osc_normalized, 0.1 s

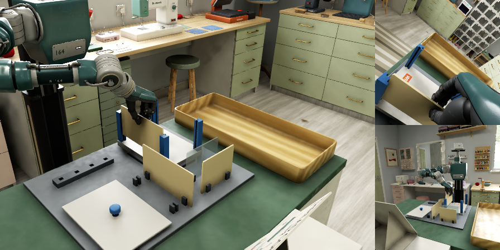R 492 -11 152, -1 6 -100, 7 100 6, 0, tips 16 39 124, 24 53 125, 6 53 125, -10 43 55, -22 42 51. Base. Camera 1194 -665 650, -55 69 -47, 77 63 3

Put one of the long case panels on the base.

[-0.003, 0.003, -0.040, 0.000, 0.000, 0.000, 1.00, 0.000, 0.000, 0.000, 0.000, 0.000, 0.000, 0.000, 0.000, 0.000, 0.000, 0.000, 0.000, 0.000, 0.000, 0.000, 0.000, 0.000, 0.000]
